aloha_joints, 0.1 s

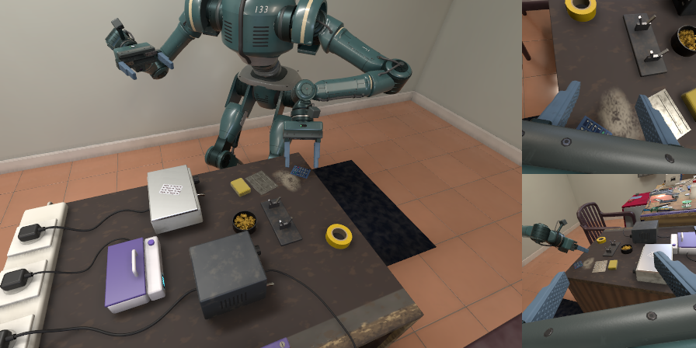R joints 21 40 -4 118 -77 63 -38, 451 -145 265, 34 92 -17, 94 -35 0, 110. L joints 34 71 -52 129 -154 80 80, 448 347 77, 61 28 -74, 39 -92 -2, 72. Torso joints 246. Camera 1046 478 574, -68 -30 -67, -42 91 2
[0.592, 1.237, -0.903, 2.253, -2.688, 1.390, 1.396, 0.66, 0.364, 0.704, -0.062, 2.056, -1.351, 1.098, -0.665, 1.00, 0.246]

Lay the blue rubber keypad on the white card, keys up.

[0.624, 1.119, -0.904, 2.261, -2.738, 1.631, 1.503, 0.66, 0.364, 0.704, -0.061, 2.056, -1.351, 1.098, -0.666, 1.00, 0.246]
